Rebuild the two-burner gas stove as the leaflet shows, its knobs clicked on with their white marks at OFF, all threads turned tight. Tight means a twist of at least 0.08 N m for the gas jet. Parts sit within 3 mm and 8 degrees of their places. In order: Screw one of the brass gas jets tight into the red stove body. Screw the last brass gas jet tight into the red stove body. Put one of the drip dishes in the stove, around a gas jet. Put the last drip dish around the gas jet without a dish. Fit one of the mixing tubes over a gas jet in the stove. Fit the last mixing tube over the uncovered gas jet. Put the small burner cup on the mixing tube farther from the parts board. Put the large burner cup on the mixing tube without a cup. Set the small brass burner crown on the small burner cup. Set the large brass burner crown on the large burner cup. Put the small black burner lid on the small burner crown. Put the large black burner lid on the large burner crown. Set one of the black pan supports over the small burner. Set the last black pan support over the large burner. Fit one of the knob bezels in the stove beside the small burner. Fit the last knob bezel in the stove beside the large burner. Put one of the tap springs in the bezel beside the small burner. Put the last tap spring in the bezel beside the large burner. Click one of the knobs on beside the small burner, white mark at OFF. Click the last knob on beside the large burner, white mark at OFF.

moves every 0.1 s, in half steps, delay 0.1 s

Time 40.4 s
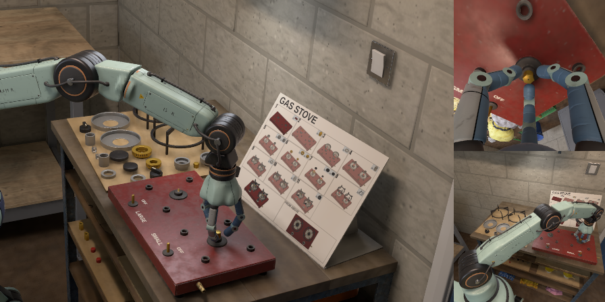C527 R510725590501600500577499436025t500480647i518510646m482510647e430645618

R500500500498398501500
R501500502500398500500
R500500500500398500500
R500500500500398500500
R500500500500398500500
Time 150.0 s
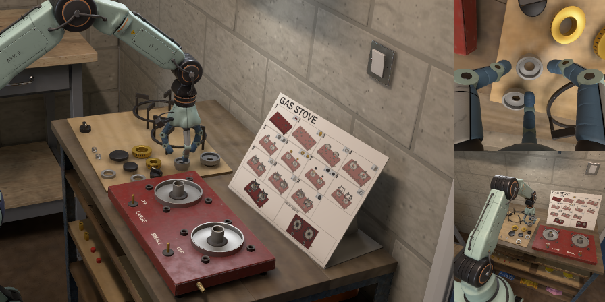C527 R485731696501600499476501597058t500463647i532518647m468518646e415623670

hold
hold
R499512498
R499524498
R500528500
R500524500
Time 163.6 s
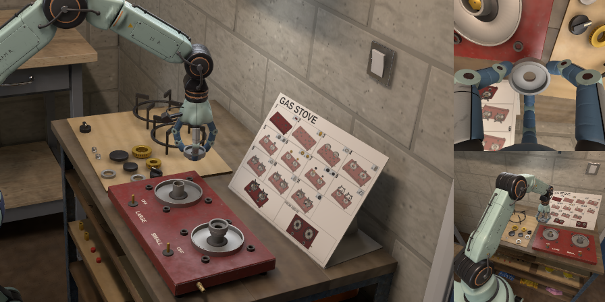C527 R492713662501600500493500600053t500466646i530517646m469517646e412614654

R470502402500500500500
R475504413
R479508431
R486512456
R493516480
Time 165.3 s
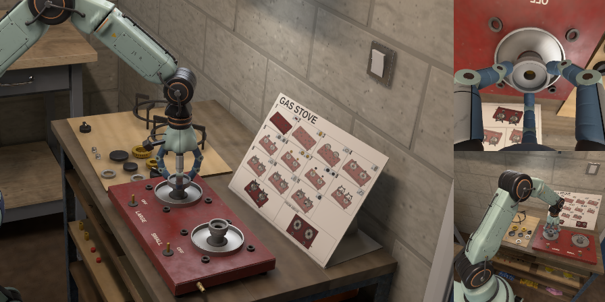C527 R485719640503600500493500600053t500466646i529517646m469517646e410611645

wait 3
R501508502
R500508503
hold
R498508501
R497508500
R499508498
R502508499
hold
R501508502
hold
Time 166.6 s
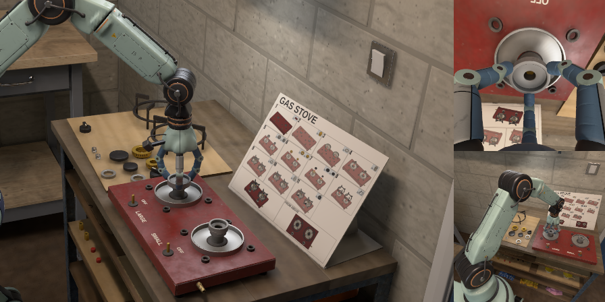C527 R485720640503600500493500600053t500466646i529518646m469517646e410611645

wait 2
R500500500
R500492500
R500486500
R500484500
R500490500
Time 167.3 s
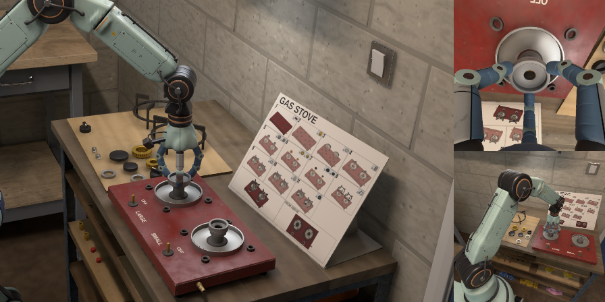C527 R485717640503600500493500600053t500466646i529518646m469518646e409610645

hold
Ri487494497
hold
Rm514494495
R498506501
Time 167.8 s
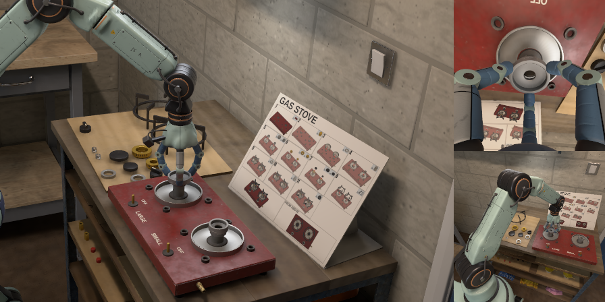C527 R485717640503600500493500600053t500467646i530518647m469518646e409610645

R498510501498500501500
R500512500
R500512500
hold
R500502500
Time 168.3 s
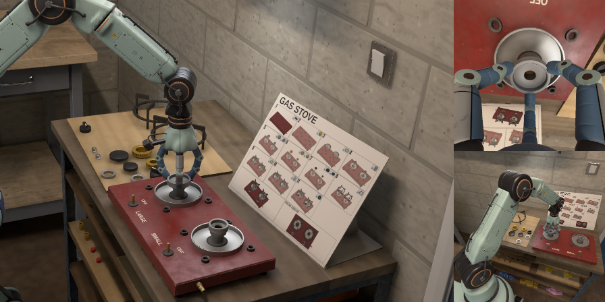C527 R485719640502600499493501600053t500467646i530518647m470518646e410611645

hold
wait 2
Rt500504499i493497498m507496498
Rt500499500i499500500m501500500
R500500500t500498500i502501500m498501500
Rt500496500i504502500m497502500
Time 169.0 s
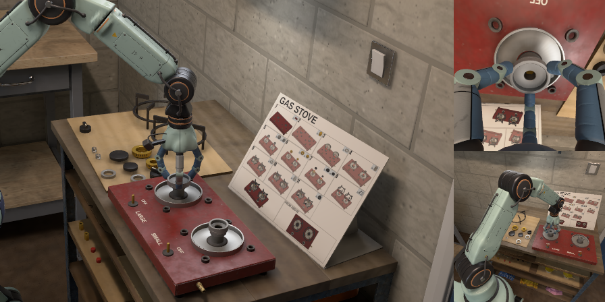C527 R485719640502600499493501600055t500465646i531518647m469519646e410611645

Rt500491500i508504500m493504500
Ri506503500
Rt500495500m497501500
hold
hold
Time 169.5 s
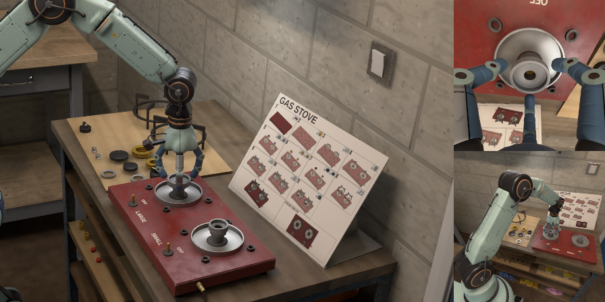C527 R485719640502600499493501600071t500457646i538522647m462522646e410611645

hold
R498484501t500505500i496497499m504498500
R497470508i496497499
R488466535500502500500t500505500i496497500m504498500
R476474564501510502500t500501500i499500500m500499500
R469482586501522502500t500504499i495497499m505497499
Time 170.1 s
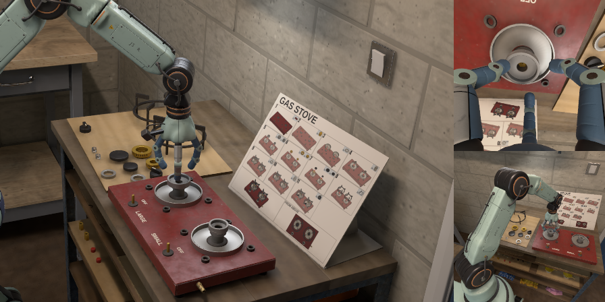C527 R482713647502600500496500600062t500462646i534519646m466520646e406607648

R464490595500534500500t500502500i498499500m502499500
R462496599500544500500t500503500i496498500m504498500
R462500602501550502500t500499501i501501501m499500501
R462508602501552502500t500499501i501500501m500500501
R462518599501552502500t500499500
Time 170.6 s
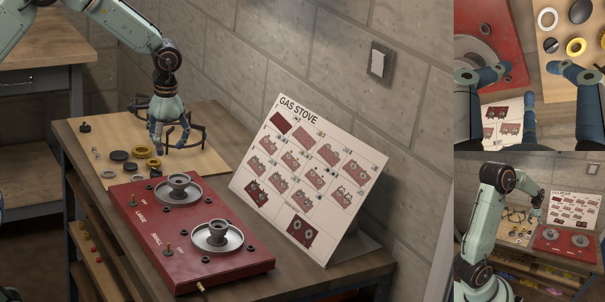C527 R472712675502600499537500593057t500463647i531518647m468518647e399603659

R465534591501552502500
R469550580501548502500
R479566558503540500500
R488574535503530500500
R495562515501516502500
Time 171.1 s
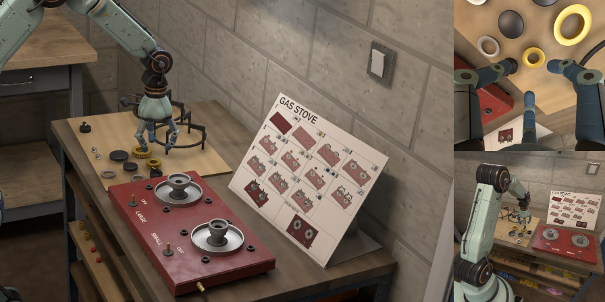C527 R465727694501600499571500571057t500463646i532518647m469518647e403609668

R498540504
R498520501
R500506500502500499500
hold
hold
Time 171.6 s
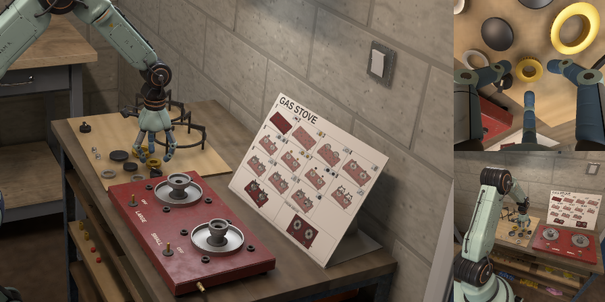C527 R465733694501600499572500569057t500463646i532518647m469518647e405611669

R500512500
R499524498
R500526500
R500522500
R500512500
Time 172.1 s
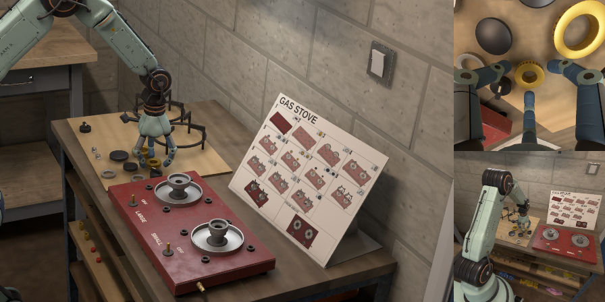C527 R465738694501600499572500569057t500463646i532518647m469518647e407614670

R500504500
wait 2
Rt500505500i495497500m505497500
hold
Rt500505500i495497499m505497499
Rt500505500i495497499m505497499
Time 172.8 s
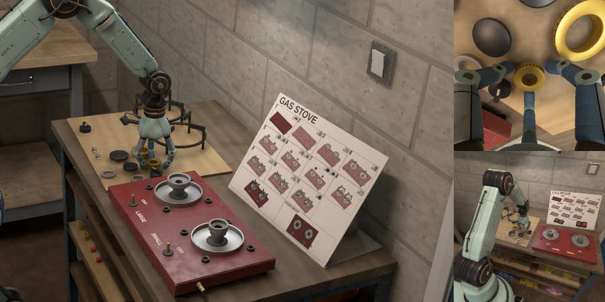C527 R465738694501600499572500569048t500468646i528516647m473516647e408614670

Rt500505500i495498500m505497500
Rt500505500i496498500
Rt500501500i499500500m501500500
Rt500504498i494497497m506497497
Rt500508497i489494495m511494495
Rt500510497i487493495m512493495
Rt500509497
hold
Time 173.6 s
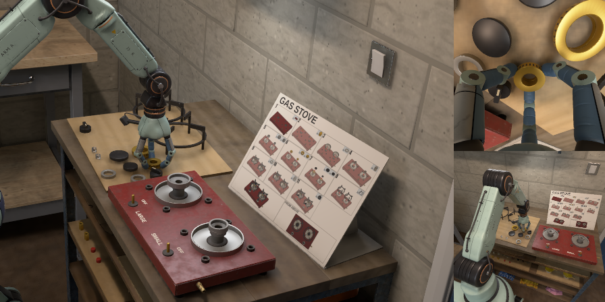C527 R465738694501600499572500569039t500473646i524514646m476514646e408614670

hold
R500480500
R500456497
R504436489
R510422478
R520422459
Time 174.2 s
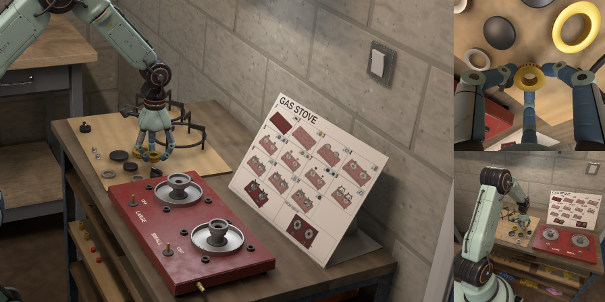C527 R465728693501600500572500569039t500473646i524514646m476514646e402608667

R528430441
R534446426
R540458412
R542474405
R543484407
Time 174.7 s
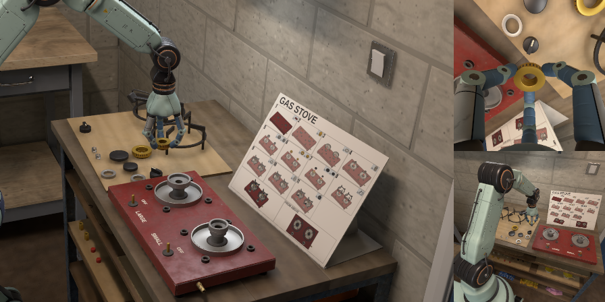C527 R474712673501600500572499569039t500473646i524514646m476514646e401605657

R542492405
R544496401
R545498402
R544500404
R544500404
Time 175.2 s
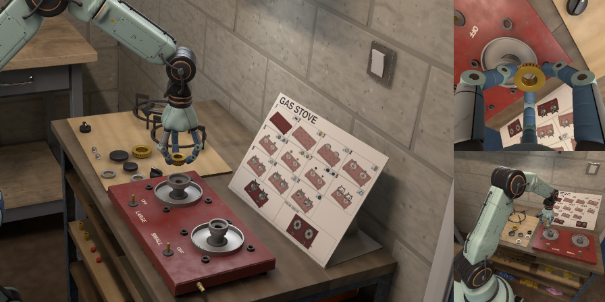C527 R486710646500600500572500569039t500473646i524514646m476514646e409610647

R544500404
R544500404
R545500402
R545500402497500500500
R544500404
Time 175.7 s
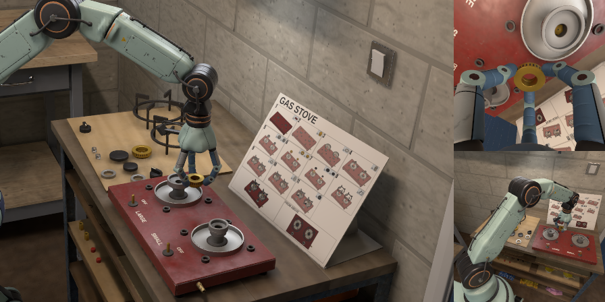C527 R498710619500600499572500569039t500473646i524514646m476514646e418620634

R544502404
R542504408
R538506416
R530508434
R519512457
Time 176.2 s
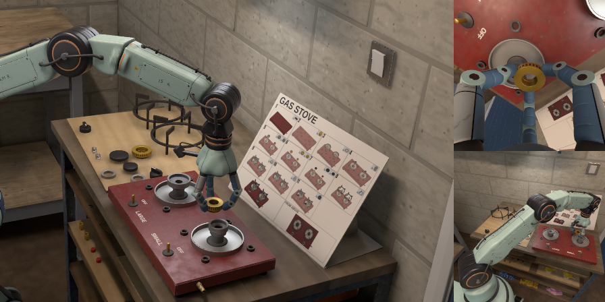C527 R509711594500600499572501569039t500473646i524514646m476514646e428639621

R510516481
R505510493
Ri489493496m512494495
hold
hold
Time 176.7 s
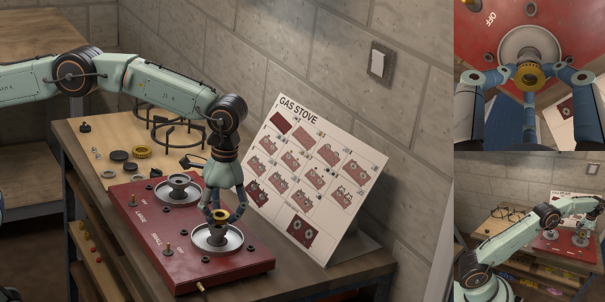C527 R511714590500600498572501569039t500473646i524514646m477514646e429643619

R498506501
R497514500
R499516498
R500514500
hold
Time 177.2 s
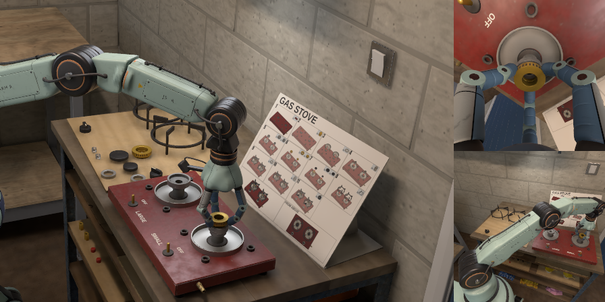C527 R510717590500600498572501569039t500473646i525513646m477514646e429643619

hold
R500500500
hold
Rt500507498i491495497m508495497
Rt500502499i497498499m503498499
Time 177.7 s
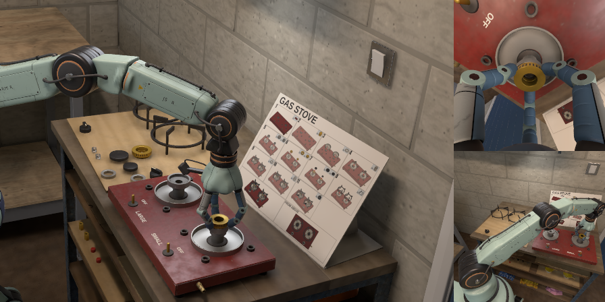C527 R510717590500600498572501569040t500472646i525514646m476514646e429643619

Rt500499500i501501500m499501500
R500498500t500497500i503502500m497502500
Rt500495500i504502500m496502500
R500500500t500493500i505503500m494503500
Rt500495500i504503500
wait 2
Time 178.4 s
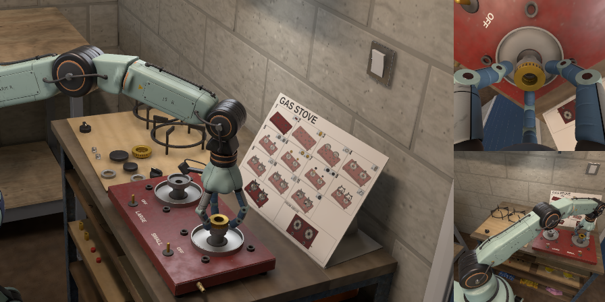C527 R510717590500600498572501569055t500464646i531518647m470518646e429643619

hold
R500484500t500494500i505503500m494503500
R497468505t500492500i506504500m493504500
R487464527
R477470552i503502500
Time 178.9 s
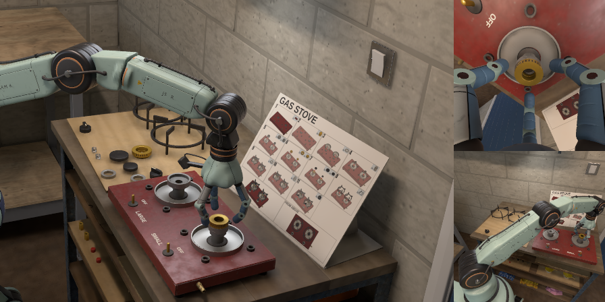C527 R509712592500600498572501569068t500457646i536521647m464521646e427638621

R466480574500498500500
R459492586500496500500
R455496595501496502500
R455498595501496502500
R457500593500494500500
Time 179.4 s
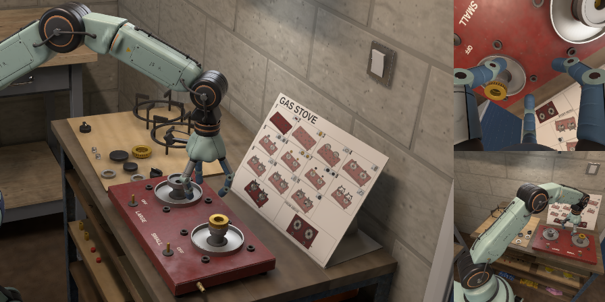C527 R498709616501600498570501571071t500456646i537522647m463522646e418619634

R457500593500494500500
R455498592501494502500
R455500595501492502500
R457500593501492502500
R457500593501494502500
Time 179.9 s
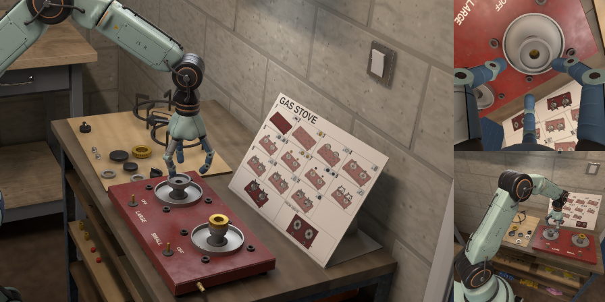C527 R486709642501600498565501576071t500456646i537522647m463522646e408609646

R457500593501494502500
R457500593501492502500
R455500592501492502500
R455500592501494502500
R455500595501494502500
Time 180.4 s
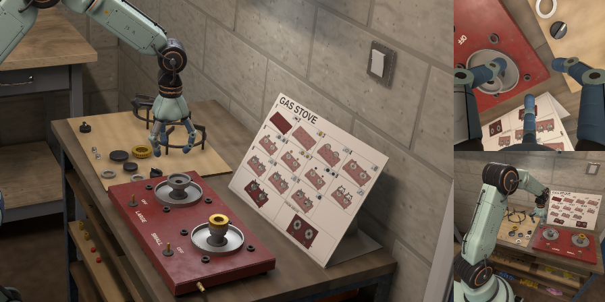C527 R474710668501600498560501580071t500456646i537522647m463522646e400603656

R455500595501492502500
R457506593503492500500
R458510592503494500500
R457516593500494500500
R457526591500494500500
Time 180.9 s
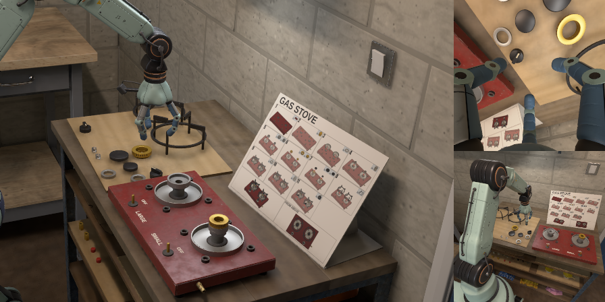C527 R462712694501600499555501584071t500456646i537522647m463522646e395602665

R460538582501494502500
R467550569501496502500
R478562551
R484570533503498500500
R492558515
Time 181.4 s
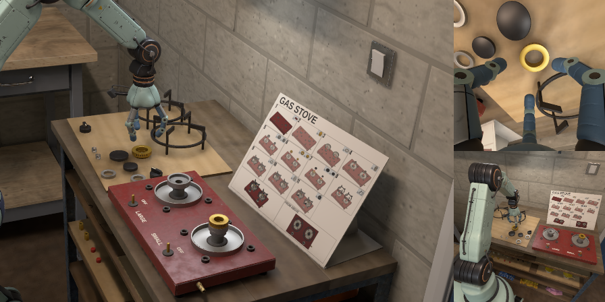C527 R454727711501600499552501585071t500456646i537522647m463522646e398608675

R498538504
R500518500
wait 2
R500500500
R500502500
R500514500
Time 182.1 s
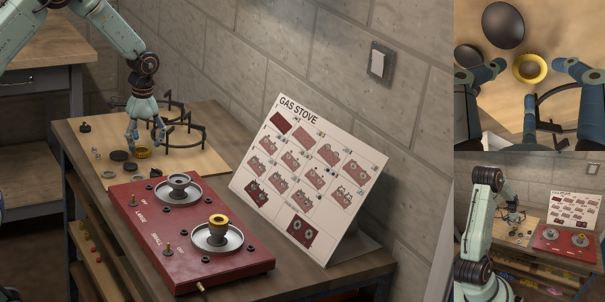C527 R454732712501600500552500586071t500456646i537522647m463522646e400611677

R500526500
R500530500
R500526500
R500516500
hold
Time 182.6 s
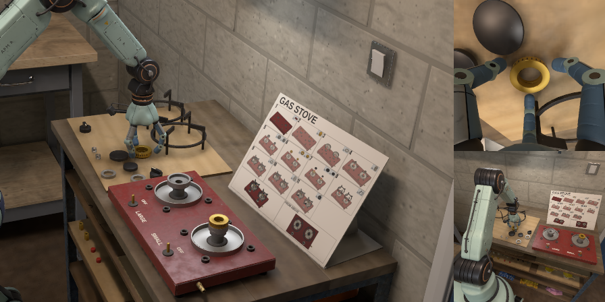C527 R454738712500600500552500586071t500456646i537522647m463522646e403614678

R500500500
hold
Rt500505500i496497500m504498500
hold
Rt500505500i496498500m504498500
Rt500505500i496498500m504497500
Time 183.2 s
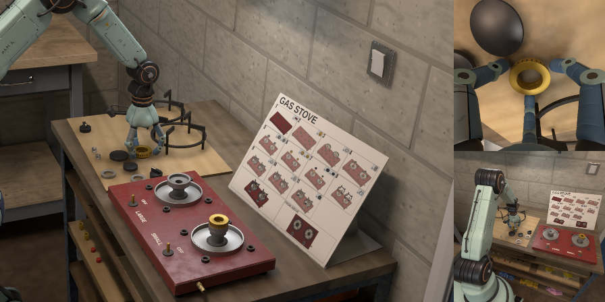C527 R454738712501600500552500586062t500461647i534519647m466520646e403614678

Rt500505500i496498500m504497500
Rt500505500i496498500m504498500
Rt500500501i496498500m501500500
Rt500503499i496498499m503498499
Rt500507498i492495498m508495498
Rt500511496i487493495m513492496
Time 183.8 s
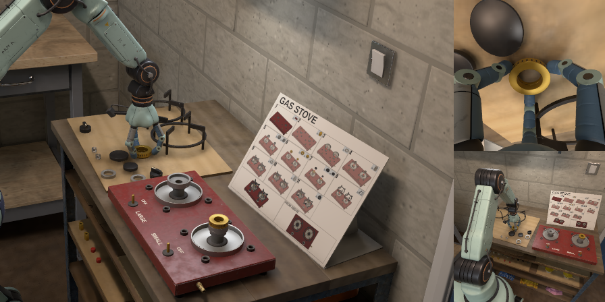C527 R454738712501600500552500586054t500465647i531518647m469518646e403614678

Rt500510497
Ri488493496
hold
hold
R502480499
R500458497
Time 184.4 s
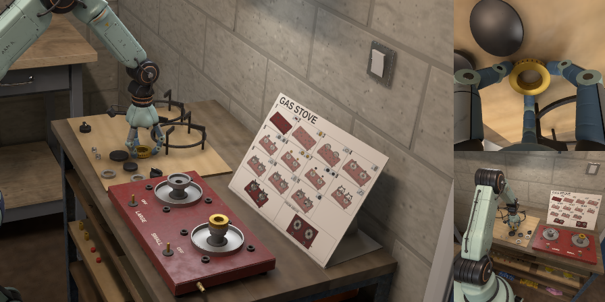C527 R454737712501600500552500586053t500466646i529518646m469517646e402613678

R504434489
R509418477
R518420460
R525432444
R532448427
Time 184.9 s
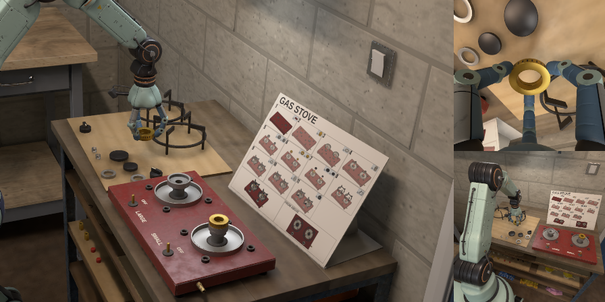C527 R458717703501600500552499586053t500466646i529518646m469517646e396604669

R537462415
R542474408
R542482405
R542490402
R542496402
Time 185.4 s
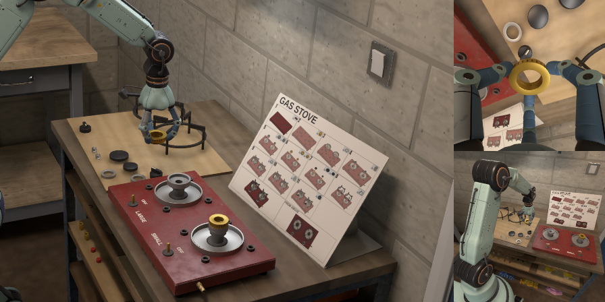C527 R469711678500600500552500586053t500466646i529518646m469517646e397602659

R542500402i489492496m513494496
R541500404
R542502405
R541502406499500498500
R537504415
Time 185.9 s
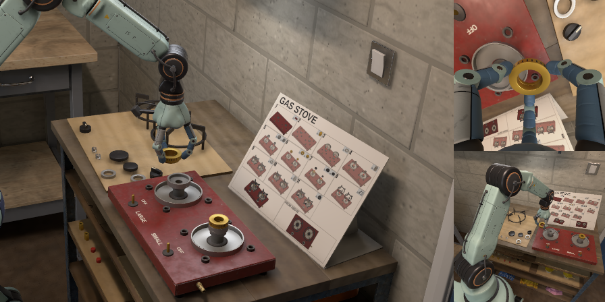C527 R480711651500600500552500586053t500466646i530517646m470518646e404606649

R530506431
R519512457
R507516481
R503510495
R502502499499500498500
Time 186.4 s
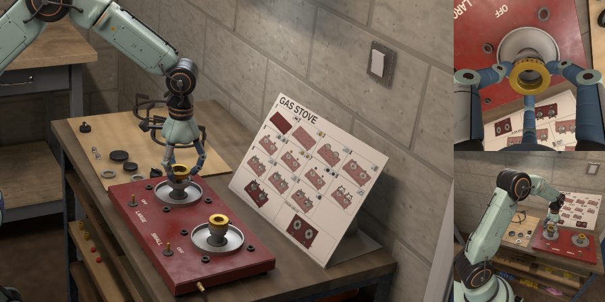C527 R485714640501600500552500586053t500466646i530517646m470518646e409609645

R500500500
hold
hold
hold
R500506500
R500512500
